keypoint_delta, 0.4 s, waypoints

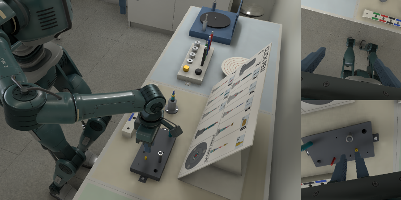R 24 721 522, 1 100 1, -35 2 -94, 19. L -56 465 962, 0 100 0, -35 0 -94, 110. Base. Camera 803, 3 70 71, 100 -4 0

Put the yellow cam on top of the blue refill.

R495523487499499500499499500 L500500500
